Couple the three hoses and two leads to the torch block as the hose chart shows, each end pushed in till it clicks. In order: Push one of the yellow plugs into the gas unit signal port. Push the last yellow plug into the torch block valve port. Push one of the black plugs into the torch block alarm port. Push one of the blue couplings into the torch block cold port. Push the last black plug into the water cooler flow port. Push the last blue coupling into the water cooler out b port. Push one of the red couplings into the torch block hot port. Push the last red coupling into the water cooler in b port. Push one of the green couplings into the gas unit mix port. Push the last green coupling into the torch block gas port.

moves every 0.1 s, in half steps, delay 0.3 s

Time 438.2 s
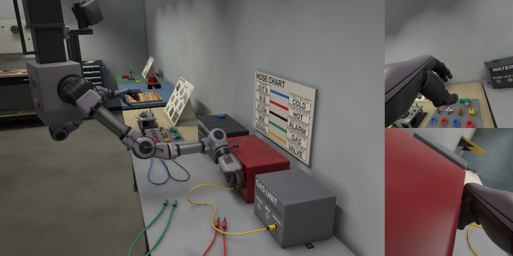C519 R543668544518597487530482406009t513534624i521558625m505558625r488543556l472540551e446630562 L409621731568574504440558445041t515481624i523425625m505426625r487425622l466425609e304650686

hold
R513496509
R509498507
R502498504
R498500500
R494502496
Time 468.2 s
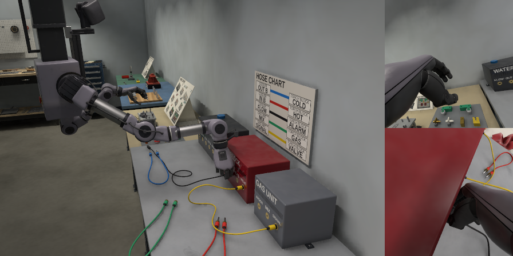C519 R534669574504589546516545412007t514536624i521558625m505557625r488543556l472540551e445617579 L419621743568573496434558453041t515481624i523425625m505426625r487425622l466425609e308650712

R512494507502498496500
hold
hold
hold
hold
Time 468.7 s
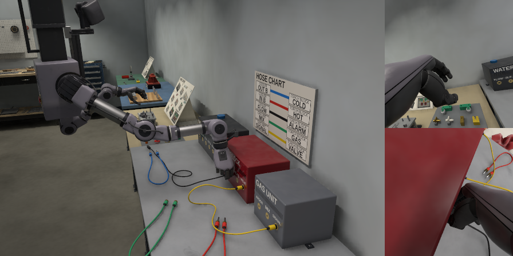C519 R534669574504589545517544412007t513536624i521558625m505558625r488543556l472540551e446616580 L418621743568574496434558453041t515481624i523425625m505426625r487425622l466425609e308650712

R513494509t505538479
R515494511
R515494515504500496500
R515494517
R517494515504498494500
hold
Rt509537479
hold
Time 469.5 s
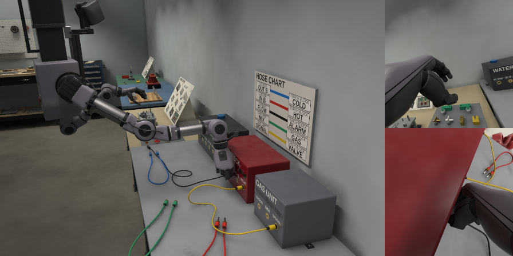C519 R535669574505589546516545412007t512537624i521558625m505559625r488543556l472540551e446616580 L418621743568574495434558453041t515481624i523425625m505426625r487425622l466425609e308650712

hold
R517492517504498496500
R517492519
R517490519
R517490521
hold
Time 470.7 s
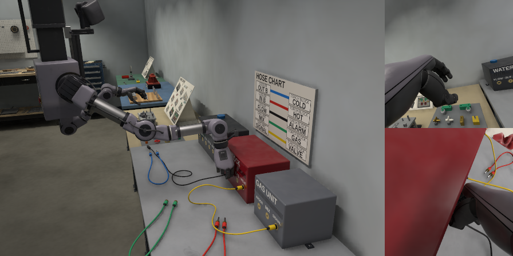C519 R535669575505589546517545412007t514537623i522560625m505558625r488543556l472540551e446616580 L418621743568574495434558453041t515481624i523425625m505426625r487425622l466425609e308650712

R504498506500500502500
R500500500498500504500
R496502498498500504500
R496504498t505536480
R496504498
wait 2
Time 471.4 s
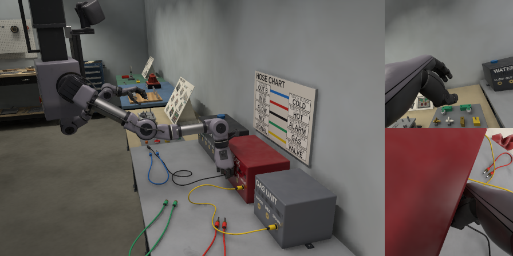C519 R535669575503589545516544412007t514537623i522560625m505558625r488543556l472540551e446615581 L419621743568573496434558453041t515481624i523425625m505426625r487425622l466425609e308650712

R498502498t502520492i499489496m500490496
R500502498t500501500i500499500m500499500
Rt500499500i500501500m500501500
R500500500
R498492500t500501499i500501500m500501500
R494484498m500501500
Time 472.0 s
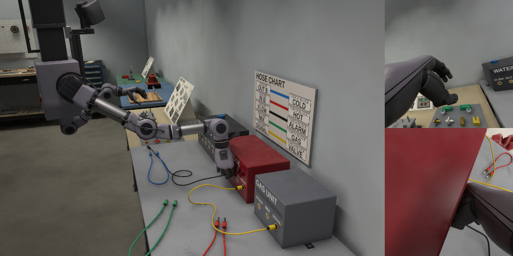C519 R535669575503589545516544412011t515534624i522560626m505559625r488543556l472540551e447614581 L418621743568573496434558453041t515481624i523425625m505426625r487425622l466425609e308650712

R488472495500500498500t500497500i500504500m500504500
R478464493502500496500t500494501i501506500m500506500r500498504l500499503
R461462489503500490500i500504500m500504500r500499505l501498505
R445466484505500484500i500501500m500502500r500499505l501498506
R433468480505500482500t500498500i500499500r500499506l500499505
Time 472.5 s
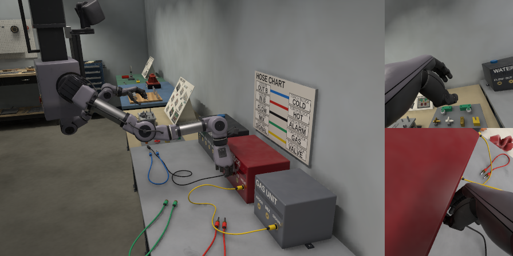C519 R533665574504589545516544412015t515533624i522564626m505562625r488543556l472540551e445617579 L418621743568573496434558453041t515481624i523425625m505426625r487425622l466425609e308650712

R431470480507498482500
R447476485505498486500r500499503
R463484490505498490500l500500501
R482492497r500500501
R494496498502500500500
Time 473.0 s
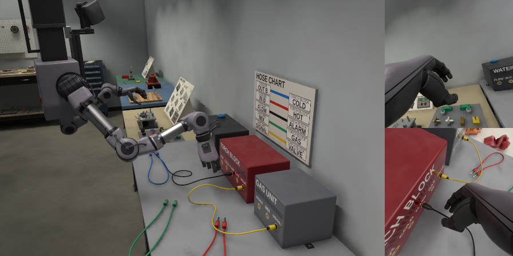C519 R519656571517586548523544413022t515528624i522566626m505565625r489540565l473538559e429630558 L418621743568573495434558453041t515481624i523425625m505426625r487425622l466425609e308649712

hold
hold
B500501500
B499507500
B496518500
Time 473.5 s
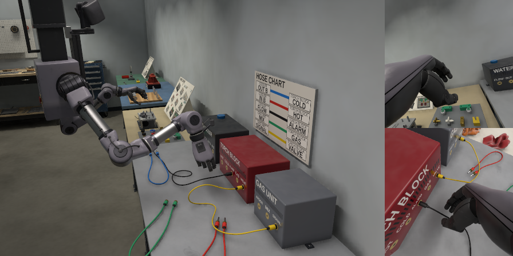C519 R516654570519585549524545414022t515528624i522566626m505565625r489540566l473538559e424630549 L418621743568573496434558453041t515481624i523425625m505426625r487425622l466425609e308649712

B493531500
B491543500
B489553500
B488559500
B487564500
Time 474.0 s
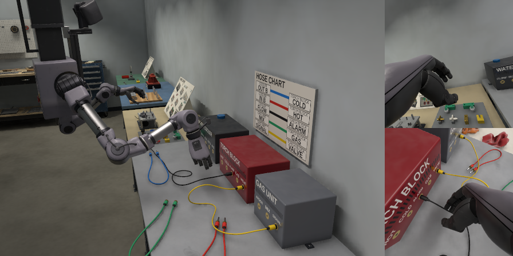C519 R508654578519585549524545414022t515528624i522566626m505565625r489540566l473538559e416630558 L411621752568573496434558453041t515481624i523425625m505426625r487425622l466425609e301650721

B487564500
B487564500
B488559500
B489553500
B491543500
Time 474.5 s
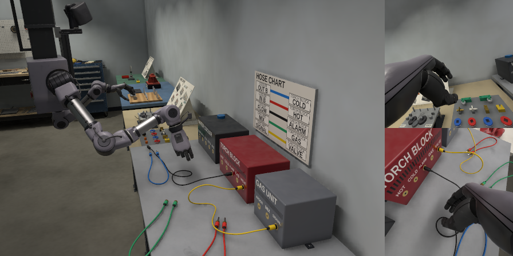C519 R490654602519585549524545414022t515528624i522566626m505565625r489540566l473538559e400630579 L392621775568573496434558453041t515481624i523425625m505426625r487425622l466425609e284650741

B493532500
B496520500
hold
hold
hold
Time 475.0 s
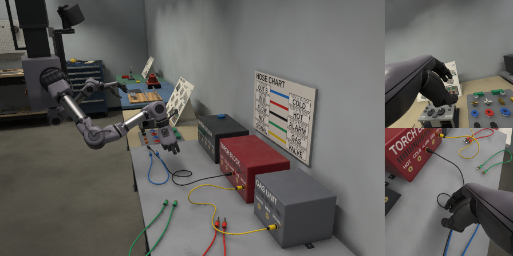C519 R474655621519585549524545414022t515528624i522566626m505565625r489540566l473538559e384630599 L377621794568573496434558453041t515481624i523425625m505426625r487425622l466425609e268649762

hold
hold
hold
hold
R498500504498494498500
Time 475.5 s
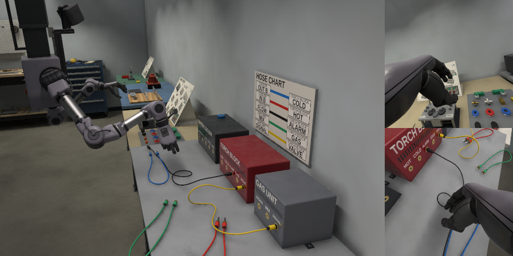C519 R474654621519585549524545414022t515528624i522566626m505565625r489540566l473538559e383630600 L377621794568573496434558453041t515481624i523425625m505426625r487425622l466425609e267650763

R495500510498488496500
R489502517496480494500
R485502521491472493500
R484502527491466493500
R484502529491464493500
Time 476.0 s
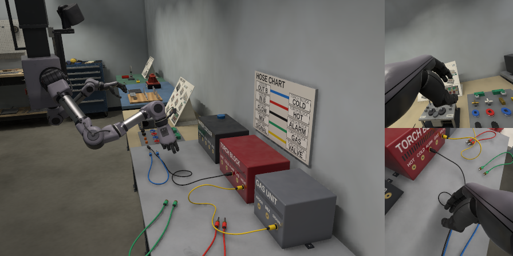C519 R474654623518585549530543415022t515528624i522566626m505565625r489540566l473538559e382630600 L377621794568573496434558453041t515481624i523425625m505426625r487425622l466425609e267650763

R484504529491462491500
R482502529491462491500
R482502529491464491500
R484502529491464491500
R482502529491464491500
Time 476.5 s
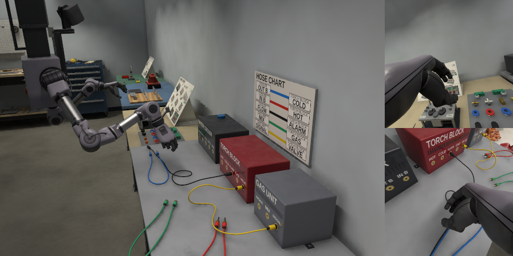C519 R469655629509588546558533426022t515528624i522566626m505565625r489540566l473538559e377634600 L377621794568573496434558453041t515481624i523425625m505426625r487425622l466425609e267650763

R482502529491464491500
R482502529491464491500
R484502529491464491500
R482502531491462491500
R482502529491462491500
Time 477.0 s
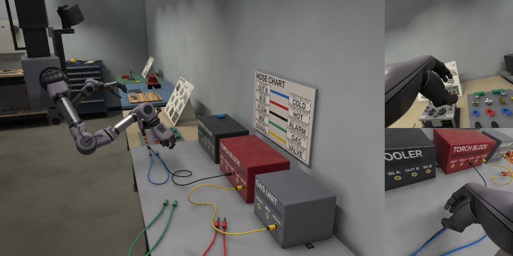C519 R464656637503591540582521446022t515528624i522566626m505565625r489540566l473538559e372637600 L377621794568573496434558453041t515481624i523425625m505426625r487425622l466425609e267650763

R482502529491464491500
R482504529491464491500
R482502531491464491500
R482502531491464491500
R482502529491464491500
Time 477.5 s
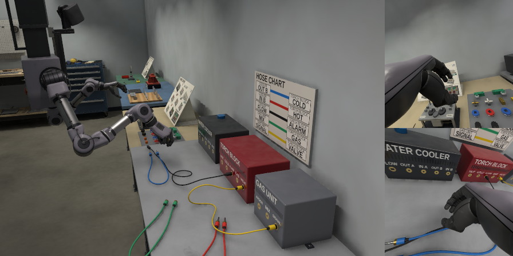C519 R460656644498595532596510475022t515528624i522566626m505565625r489540566l473538559e368640601 L377621794568573496434558453041t515481624i523425625m505426625r487425622l466425609e267650763

R482502529491462491500
R482502529491464493500
R480504529491466493500
R480512531493472492500
R480522529494478494500
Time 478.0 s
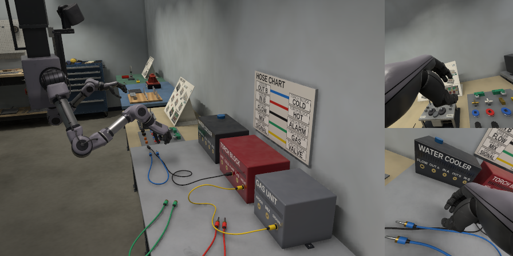C519 R455657652497597523600501508022t515528624i522566626m505565625r489540566l473538559e365642603 L377621794568573496434558453041t515481624i523425625m505426625r487425622l466425609e267650763

R482532527496488498500
R482536525500494498500
R485532519
R489522513500500500500
R496510506
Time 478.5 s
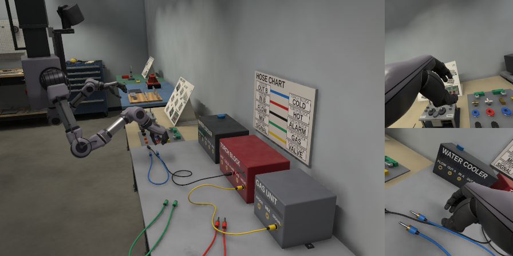C519 R450663660498598517596497528022t515528624i522566626m505565625r489540566l473538559e359648612 L377621795568573496434558453041t515481624i523425625m505426625r487425622l466425609e267650763

hold
hold
hold
hold
R497512510500502500500t500502500i500498500m500499500
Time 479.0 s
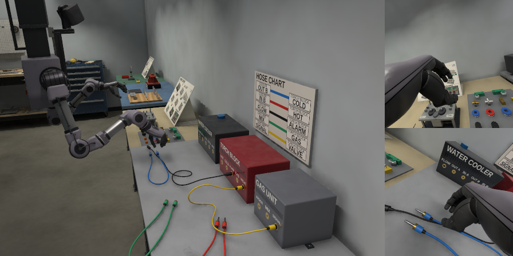C519 R448666662498598517596497528022t515528624i522566626m505565625r489540566l473538559e357649615 L377621794568573496434558453041t515481624i523425625m505426625r487425622l466425609e267650763

R493524520500504500500t501504499i500497499
R488538535500506502500t500501500i500499500
R489542539500508500500
R490542535500506500500
R492538525500504500500
R495534514
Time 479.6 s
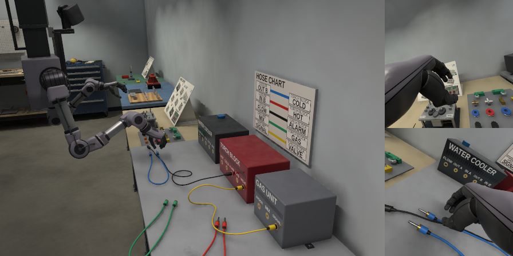C519 R447670665498598518597498525018t515531624i522563625m505564625r489540566l473538559e354652622 L377621794568573496434558453041t515481624i523425625m505426625r487425622l466425609e267650763

R497532508
R500526504
R500520502
R500510502
hold
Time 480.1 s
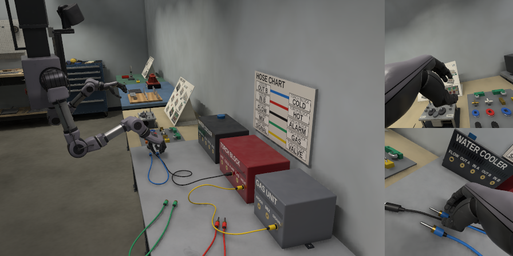C519 R445681672498598518598498522020t515529624i522564626m505564625r489540566l473538559e348654631 L377621794568573496434558453041t515481624i523425625m505426625r487425622l466425609e267650763

Rm500501501
Rt500501500i500497500m500500501
Rt500504500i499494500m500497501
R498504500t500505500i499494500m500496501
R496498500t500505500i499494500
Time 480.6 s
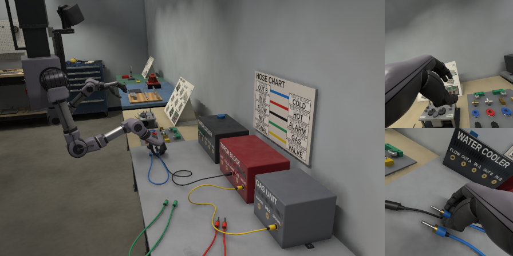C519 R446682672499598518597497522019t515529624i522564626m505563624r489540566l473538559e348654632 L377621794568573496434558453041t515481624i523425625m505426625r487425622l466425609e267649763

R496488500t501501500i500499499m500496500
R498468500t501507498i500495498m500497499
R502446500t502516495i499490497m500493497r500500498l500500498
R502432500t502524491i499486495m500490495r500500497
R500426500t503525491i499486495r500500497l500500497
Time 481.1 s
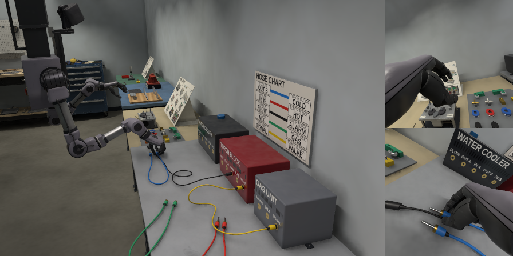C519 R445680672498598518598498522013t515531625i521559626m505559626r489540566l473538559e348654632 L377621794568573496434558453041t515481624i523425625m505426625r487425622l466425609e267650763

R500432500m500490495r500500497
R500444500r500500497l500500498
R500468500r500500497l500500498
Rr500500497l500500498
R500500500
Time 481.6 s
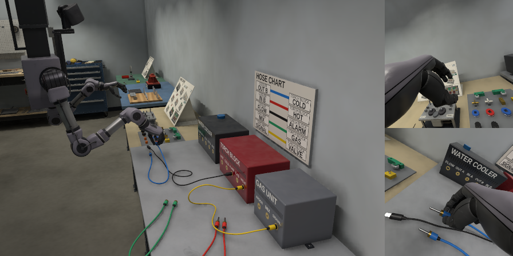C519 R445665672499598518598497522010t514533624i521557626m505559625r489540562l473538556e353653632 L377621794568573496434558453041t515481624i523425625m505426625r487425622l466425609e267650763

Rr500501498l500501498
hold
hold
R504500494500506500500r500501499l500501498
R507500488500514500500
R511500481500522502500
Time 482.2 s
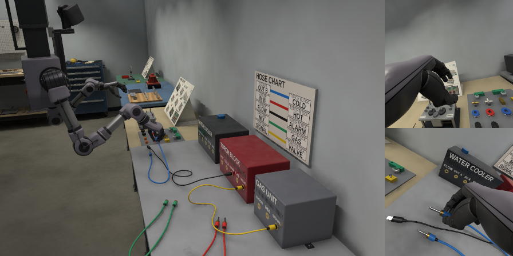C519 R445661672499598518598498522010t514533624i521557626m505559625r488541557l473538553e355652633 L377621794568573496434558453041t515481624i523425625m505426625r487425622l466425609e267650763

R514500475500530502500r500501499l500501499
R518498469500536502500t503517495i499490497m500493497
R520498467500538502500
R520500467500538502500t503517494i499490496
R522500466498540504500t503518494
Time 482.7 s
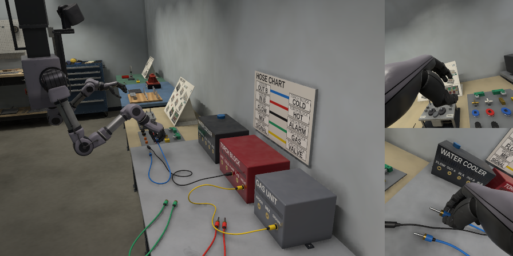C519 R447661668500598518600498507010t514533624i521557626m505559625r488542556l472540551e356652633 L377621794568573496434558453041t515481624i523425625m505426625r487425622l466425609e267650763

R520500465498540504500t503519494i499489496
R522500465500540502500t504520493m500492496
R520500465500540502500t504521493i499488496
R520500467498538502500
R520500467498540502500t503522492i499487495m500491496
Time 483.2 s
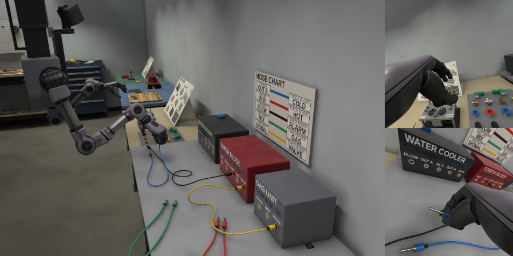C519 R453661658504598518595502469010t514533625i521557626m505559625r488543556l472540550e360651633 L377621795568573496434558453041t515481624i523425625m505426625r487425622l466425609e267650763

R520500467500540502500
R520500467500540502500
R522498466500538504500t503518494i499489496m500493497
R520500467498538504500i499490496
R520500467498538502500
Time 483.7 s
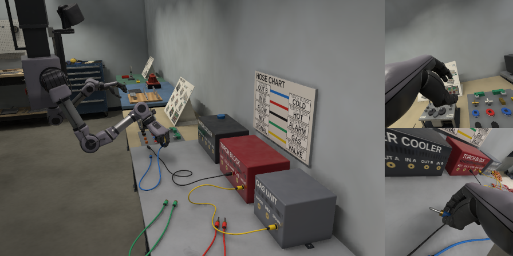C519 R458661650508598516580503441010t514533625i521557626m505559625r488543556l472540550e364649634 L377621795568573496434558453041t515481624i523425625m505426625r487425622l466425609e267650763

R520500467500540502500
R520500467500540502500
R520498467500538502500
R520498467500538504500
R520500469500536504500
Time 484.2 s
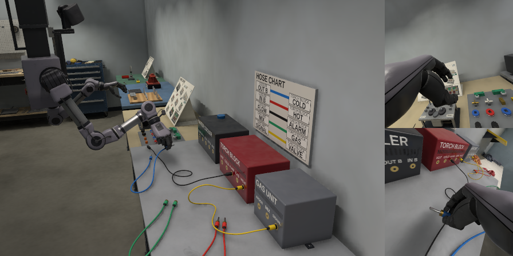C519 R463661641511599513555505416010t514533625i521558626m505559625r488543556l472540550e373645634 L377621794568573496434558453041t515481624i523425625m505426625r487425622l466425609e267650763

R518500471498536502500i499489496
R515498479498528502500
R509498485500516502500t504517494i499490496
R503500492500508500500
hold
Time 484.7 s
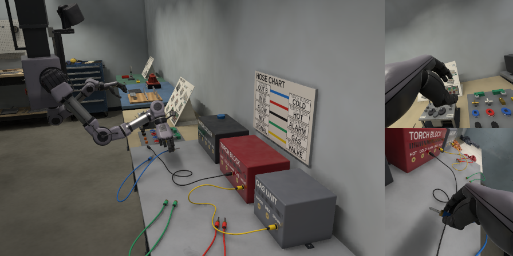C519 R468661633512599510523507403010t514533625i521558626m505559625r488543556l472540550e382640635 L377621794568573496434558453041t515481624i523425625m505426625r487425622l466425609e267650763

hold
hold
hold
B500499500
B502494500
